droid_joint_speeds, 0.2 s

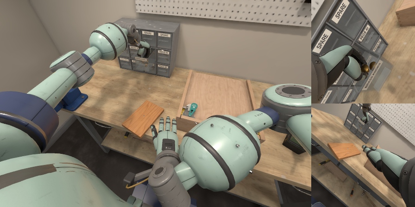R joints 82 0 -110 139 -151 114 -57, 301 62 102, 20 5 -98, 96 21 21, 30, tips 56 104 74, 27 144 96, 4 153 102, -17 145 97. L joints 76 30 -59 45 63 -59 -19, 781 336 148, 8 19 -98, -91 41 1, 23, tips 15 -26 124, 24 -64 125, 6 -63 124, -10 -43 55. Torso joints 470. Camera 124 26 534, 63 22 -74, 33 -94 0

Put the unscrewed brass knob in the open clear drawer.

[0.00, -0.01, 0.00, -0.01, 0.00, 0.01, 0.00, 0.70, 0.000, 0.000, 0.000, 0.000, 0.000, 0.000, 0.000, 0.000, 0.000, 0.000, 0.000, 0.000, 0.00, 0.01, -0.02, 0.04, -0.05, -0.01, 0.12, 0.90, -0.003, 0.048, 0.013, 0.006, -0.037, 0.013, 0.000, -0.019, 0.008, 0.000, 0.000, 0.000, 0.000]
